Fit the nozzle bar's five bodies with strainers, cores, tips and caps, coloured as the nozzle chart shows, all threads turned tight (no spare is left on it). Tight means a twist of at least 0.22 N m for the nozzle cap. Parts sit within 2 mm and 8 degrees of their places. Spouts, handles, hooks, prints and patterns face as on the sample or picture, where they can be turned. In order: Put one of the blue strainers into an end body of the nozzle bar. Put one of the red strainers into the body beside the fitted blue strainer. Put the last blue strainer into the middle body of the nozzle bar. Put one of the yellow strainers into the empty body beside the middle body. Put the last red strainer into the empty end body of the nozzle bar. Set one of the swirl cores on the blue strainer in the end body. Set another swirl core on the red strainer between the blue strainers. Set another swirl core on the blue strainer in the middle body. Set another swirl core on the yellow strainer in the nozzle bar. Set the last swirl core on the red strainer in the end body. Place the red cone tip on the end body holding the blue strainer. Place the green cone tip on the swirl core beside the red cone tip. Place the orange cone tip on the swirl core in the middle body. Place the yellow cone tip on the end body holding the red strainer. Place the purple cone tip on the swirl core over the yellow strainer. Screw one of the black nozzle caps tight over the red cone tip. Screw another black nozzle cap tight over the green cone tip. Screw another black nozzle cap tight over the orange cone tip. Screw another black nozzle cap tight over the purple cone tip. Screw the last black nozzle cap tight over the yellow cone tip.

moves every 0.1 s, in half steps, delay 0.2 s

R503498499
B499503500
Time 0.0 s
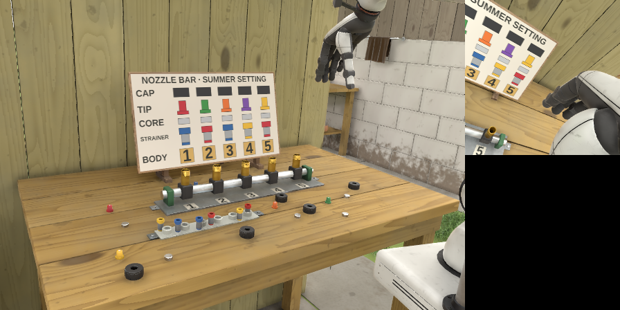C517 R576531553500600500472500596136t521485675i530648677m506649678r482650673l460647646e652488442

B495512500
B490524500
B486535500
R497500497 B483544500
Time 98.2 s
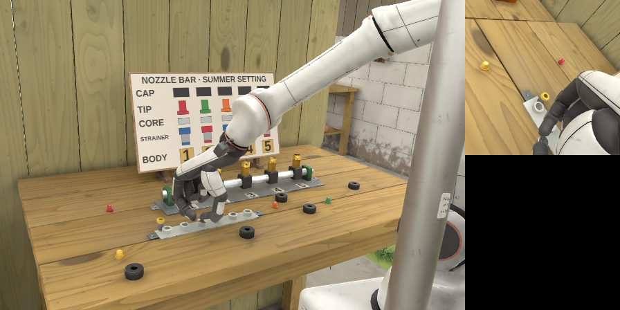C517 R489605469505600495415507553003t525548655i526581657m509564590r486560580l469560572e592487410

R561474587502510496500
R562474589501510498500
R563476588501512498500
R562476589503512499500
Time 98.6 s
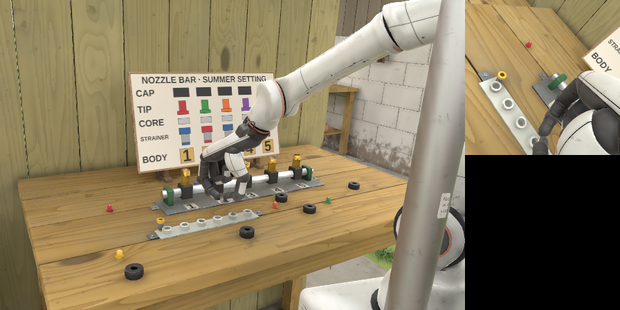C517 R502600488504600495420507560003t525548655i526581657m509564590r486560580l469560572e593487409

R561476587503510497500
R561476587502510496500
R561474587501512498500
R561476587501512498500
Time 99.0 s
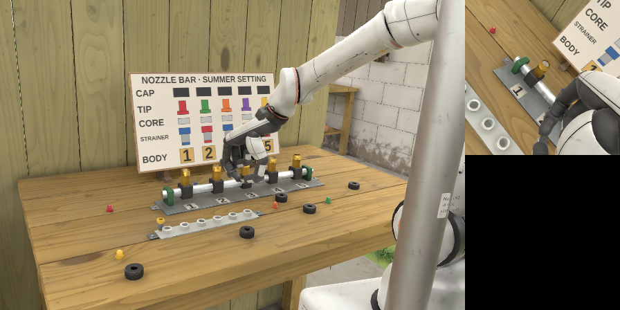C517 R515595507504600495425506566003t525548655i526581657m509564590r486560580l469560572e590487413

R561474587503512497500
R559476586503512497500
R559476586501510498500
R561474587501510498500
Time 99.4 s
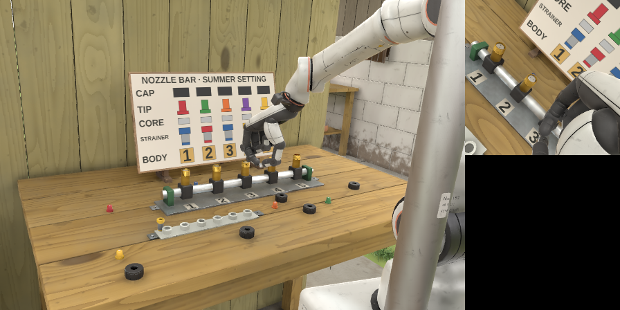C517 R526590524504600494431507572003t525548655i526581657m509564590r486560580l469560572e589488418

R561474587503512499500
R560474584503512499500
R560476584501510498500
R560478584503510499500
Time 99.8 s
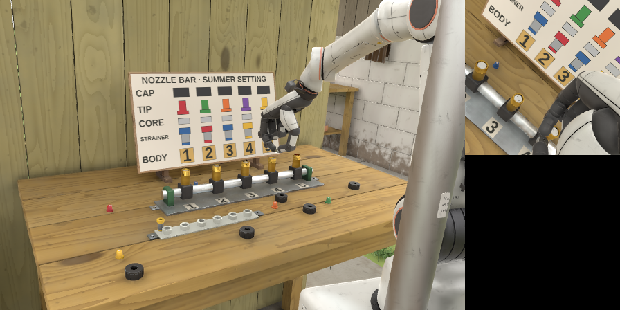C517 R539585543503600494437507577003t525548655i526581657m509564590r486560580l469560572e587490429

R557492581503512499500
R551504574503510499500
R540512559503508499500
R530512541503506499500
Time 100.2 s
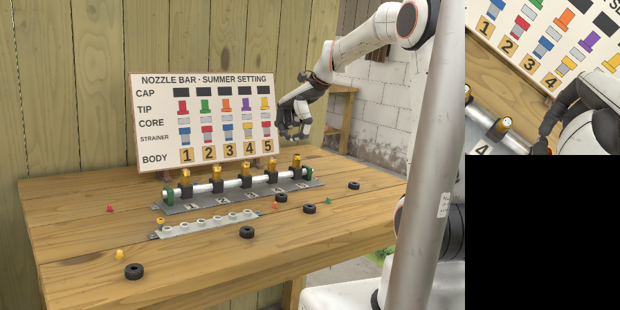C517 R552581562503600494444507582003t525548655i526581657m509564590r486560580l469560572e587493441

R516506518
hold
hold
hold
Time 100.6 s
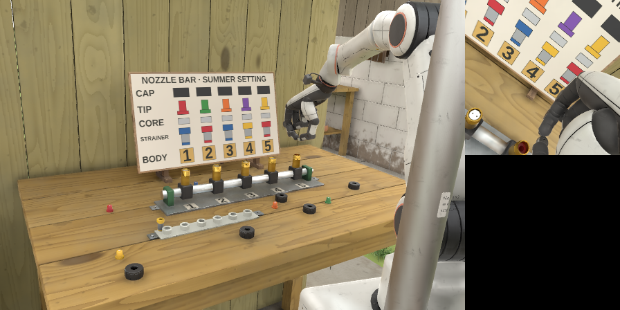C517 R559584572503600493447507585003t525548655i526581657m509564590r486560580l469560572e588497449

hold
hold
R499498497
hold
R499498497
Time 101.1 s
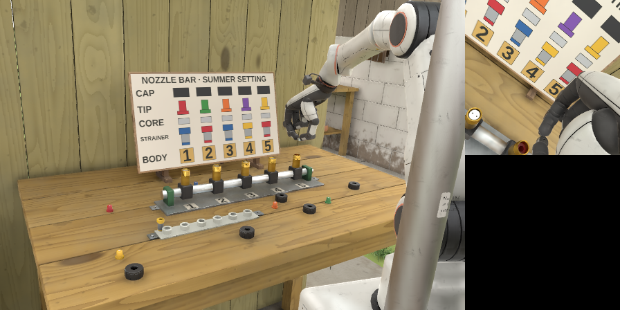C517 R559583572503600494447507585003t525548655i526581657m509564590r486560580l469560572e588497449

hold
hold
hold
R498510495
R497522492
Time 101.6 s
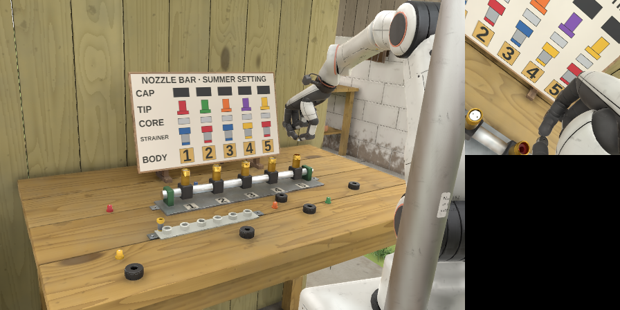C517 R558583572504600494447507585003t525548655i526581657m509564590r486560580l469560572e588496449

R495530491
R496532494
R500532496
R501528498
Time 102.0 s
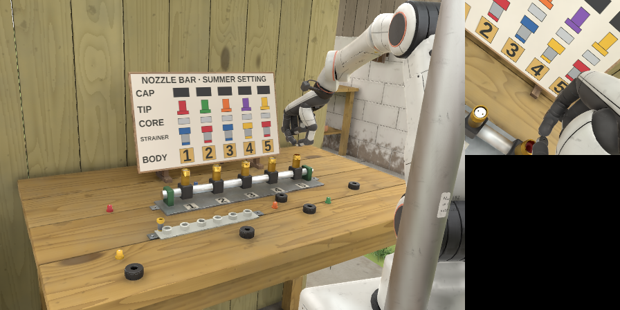C517 R557590570504600494447507585003t525548655i526581657m509564590r486560580l469560572e588497449

R501522498
R501516498t501504499i501496498m500500499
R501508498t500501499i500499499m500500499
Rt500499500i500501500m500500501
